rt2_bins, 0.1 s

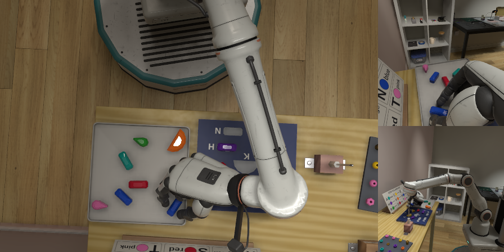R 687 -94 26, 38 -38 -84, -70 -71 0, 10, tips 22 44 176, 22 89 178, 9 61 105, -14 57 94, -30 56 85. Base. Camera 579 -42 1011, -7 1 -100, 15 99 0

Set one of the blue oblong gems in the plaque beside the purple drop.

0 128 128 128 128 128 128 247 129 130 128 129 126 128 128 128 128 128 128 128 128 128 128 128 128 128
